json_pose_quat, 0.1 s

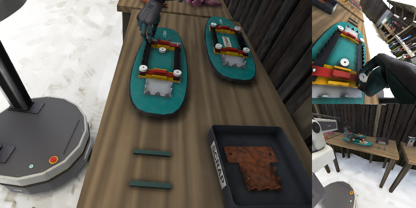R 650 114 918, 0 0 -100, -40 -92 0, 19, tips 15 30 122, 25 63 123, 6 65 123, -8 28 65, -17 31 57. Base. Camera 705 -640 1338, 1 68 -73, 99 10 10
{"arm": {"position": [0.650, 0.114, 0.918], "rotation": [0.000, 0.979, -0.205, 0.002], "gripper": 0.019, "thumb": [0.015, 0.030, 0.122], "index": [0.025, 0.063, 0.123], "middle": [0.006, 0.065, 0.123], "ring": [-0.008, 0.028, 0.065], "little": [-0.017, 0.031, 0.057]}, "base": [0.000, 0.000, 0.000]}

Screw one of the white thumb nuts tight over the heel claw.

{"arm": {"position": [0.650, 0.115, 0.919], "rotation": [0.004, 0.967, -0.254, -0.001], "gripper": 0.005, "thumb": [0.018, 0.043, 0.117], "index": [0.023, 0.055, 0.121], "middle": [0.006, 0.057, 0.120], "ring": [-0.008, 0.028, 0.063], "little": [-0.016, 0.031, 0.058]}}
